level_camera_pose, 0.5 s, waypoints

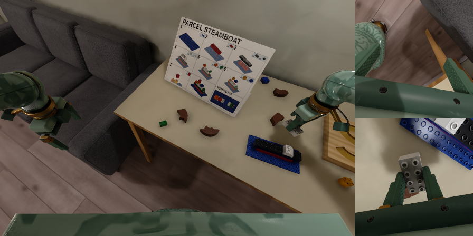R 443 496 296, 1 100 -1, -93 1 -36, 30. L -374 467 258, -1 100 1, -1 -1 100, 110. Base. Head 0 56. Camera 579, 0 83 56, 100 0 0
R611624324501600499407501464030 L406617315499600501499499600110 B500500500 E500500

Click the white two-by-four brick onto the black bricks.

R597618312500600499437499423021 L406617314
